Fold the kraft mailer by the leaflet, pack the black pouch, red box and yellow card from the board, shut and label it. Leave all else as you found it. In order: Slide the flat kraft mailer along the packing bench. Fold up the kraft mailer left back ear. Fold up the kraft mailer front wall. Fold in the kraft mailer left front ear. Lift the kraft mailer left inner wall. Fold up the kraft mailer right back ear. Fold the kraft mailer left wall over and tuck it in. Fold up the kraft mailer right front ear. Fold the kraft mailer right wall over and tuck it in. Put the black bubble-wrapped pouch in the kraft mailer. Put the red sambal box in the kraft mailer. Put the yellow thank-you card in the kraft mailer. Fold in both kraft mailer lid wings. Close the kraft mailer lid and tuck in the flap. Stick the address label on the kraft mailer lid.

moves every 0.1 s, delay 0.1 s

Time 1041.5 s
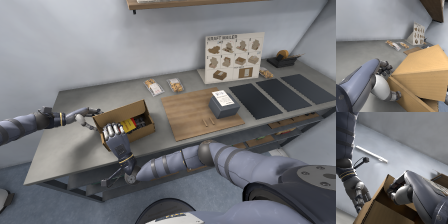C550 R435618327446507584496400505000t515543623i521551625m504552624r488551621l473553609e538617300 L415632345580557483480500402060t515492625i522420625m504415625r488414622l472412609e374562265 E484550

Rt502510496 Li499499501
R500500500t502510496 Li500498500
R503499494t501501499i500500499m500505501r499506501l499506501 L500500500
R507498486t500482501i501512501m500516502r500516501l498520502 L500500500i500499500
R513497475t500470501i501528501m500528502r500526501l500529500 Li500499500
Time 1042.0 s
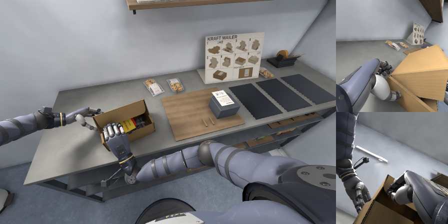C550 R436618326446507584496400505000t514543623i521552625m504552624r487552621l472554610e539618299 L416632345580557483479500402062t515492625i521416626m504415625r488414622l472412609e374562265 E484550

R518494466499500500500t500471501i500524501m500523501r500526500l501523499
R517488468494499496500i500519499m500515499r500517499l502513498e518505496
R513480475489498492500i499508499m500509499l501505499e517502501
R508477485486498491500i500504499m500504500e513500501
R505476491485498490500l500501500e508500500
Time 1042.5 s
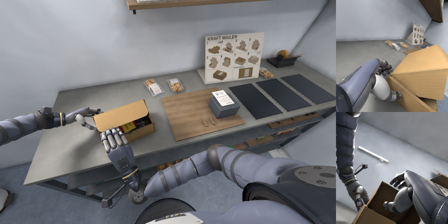C550 R443612311446518582490402514056t515511624i521582626m504582625r487583622l472584609e547620297 L416631345580557483479500402063t515492625i521415626m504415625r488414622l472412609e374562265 E484550

R503476494485498490500e502499501 Li500500499
R503478494486498491500
R502485496491498494500
Li500500501
hold
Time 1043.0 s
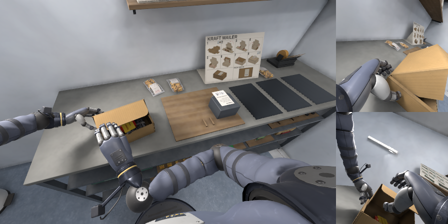C550 R445602307448547572473412538058t515510624i521583625m504583625r487584622l472585609e549620297 L416631345580557483479500402063t515492625i521415625m504415625r488414622l472412609e374562265 E484550

hold
hold
hold
hold
R501501501
hold
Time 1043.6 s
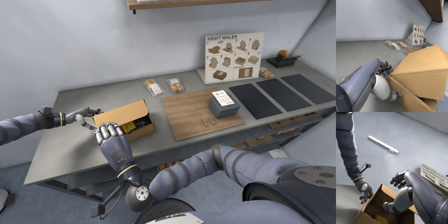C550 R445602307448547572473412538058t515510624i521583625m504583625r487584622l472585609e549620298 L416631345580557483479500402063t515492625i521415626m504415625r488414622l472412609e374562265 E484550

hold
hold
R496495507494501495500 L500500497500496500500
R491490514487501491500 L500500494500493500500
R489487515485500489500e478492508 L500500495500495500500
R490488515485500489500e476490510 L500500498500498500500i500500499
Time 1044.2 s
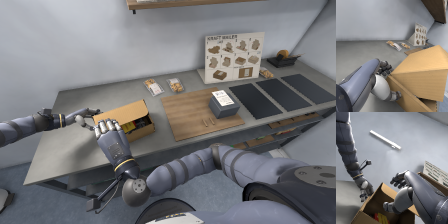C550 R444601310453557567467418546058t515510624i521583625m504583625r487584622l472585609e545619298 L415631344581557487485500401063t515492625i521414626m504415625r488414622l472412609e372561261 E484550

R490488517485500490500e475489509
R490489517485500490500e473488508
R490489516485500489500e473482512
R490490516485500489500e475473520
R489494518486500490500e480470522
